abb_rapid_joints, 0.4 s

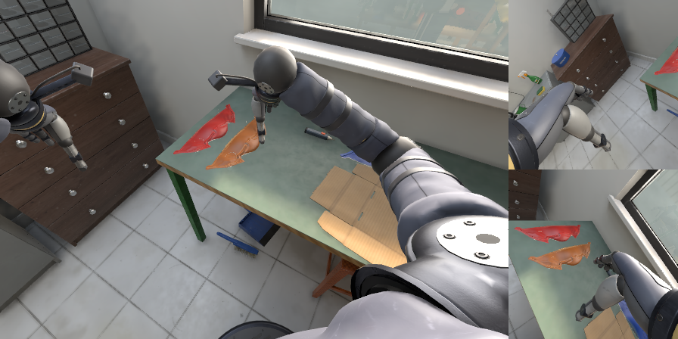R joints 51 44 -36 117 34 -110 62, 542 -268 1038, 0 -1 -100, 91 -42 0, 96, tips 15 -12 123, 21 106 124, 4 106 126, -13 107 122, -28 103 103. L joints 68 27 -49 101 35 -109 61, 603 151 1076, 0 0 -100, -96 -28 0, 96, tips 15 12 123, 21 -106 124, 4 -106 125, -13 -107 122, -28 -104 102. Torso joints 714. Base. Head -27 50. Camera 122 -33 1421, 57 -30 -76, -46 -89 0
T_ROB_R: MoveAbsJ [51.2,43.7,-36.2,116.8,34.4,-110.2,62.0], vmax, fine, tool0;
T_ROB_R: g_MoveTo 96.0;
T_ROB_R: Set_thumb [15.0,-12.4,122.9];
T_ROB_R: Set_index [21.4,106.2,124.0];
T_ROB_R: Set_middle [4.0,106.1,125.8];
T_ROB_R: Set_ring [-12.7,107.1,121.5];
T_ROB_R: Set_little [-27.6,103.0,103.0];
T_ROB_L: MoveAbsJ [67.8,26.9,-49.1,100.8,35.1,-108.5,60.8], vmax, fine, tool0;
T_ROB_L: g_MoveTo 96.0;
T_ROB_L: Set_thumb [15.1,12.0,123.1];
T_ROB_L: Set_index [21.1,-105.7,124.2];
T_ROB_L: Set_middle [4.0,-106.2,125.3];
T_ROB_L: Set_ring [-12.6,-106.9,121.6];
T_ROB_L: Set_little [-28.2,-104.4,102.2];
Set_torso [713.8];
Set_base [0.0,0.0,0.0];
Set_head [-27.1,49.7];

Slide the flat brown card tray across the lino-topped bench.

T_ROB_R: MoveAbsJ [51.0,44.0,-36.0,116.9,34.6,-110.0,61.9], vmax, fine, tool0;
T_ROB_R: Set_thumb [15.1,-12.5,123.1];
T_ROB_R: Set_index [21.4,106.3,124.2];
T_ROB_R: Set_middle [4.0,106.2,125.7];
T_ROB_R: Set_little [-27.9,105.0,102.3];
T_ROB_L: MoveAbsJ [68.0,26.6,-49.2,100.5,35.0,-108.6,60.8], vmax, fine, tool0;
Set_base [-0.9,0.1,-7.7];
